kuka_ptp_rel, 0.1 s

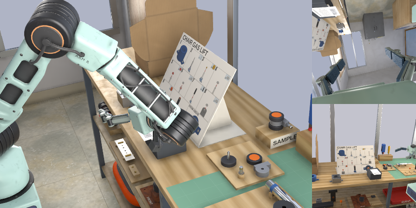R joints 44 35 18 112 49 94 27, 392 48 1084, -12 98 -18, -98 -14 -10, 138. Torso joints 345. Base. Camera 60 -1003 1668, 33 81 -48, 91 -42 -8

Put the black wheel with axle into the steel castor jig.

SET_base({forward 4.8, left 9.2, turn_left -0.19})
